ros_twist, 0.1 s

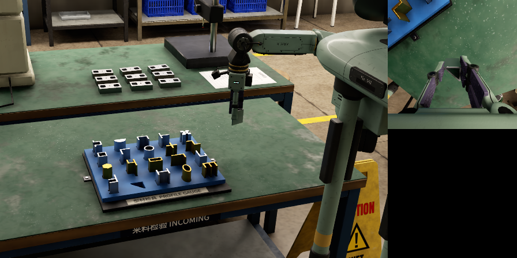R 611 190 120, 0 -1 -100, 87 -49 1, 33. Base. Camera -870 901 851, 84 -32 -44, -34 -94 4

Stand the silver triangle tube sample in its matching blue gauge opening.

twist: {linear: {x: -0.118, y: 0.241, z: -0.001}, angular: {x: 0.02, y: 0.01, z: -0.69}}
gripper: {position: 0.023}
cmd_vel: {linear: {x: 0.000, y: 0.000}, angular: {z: 0.00}}
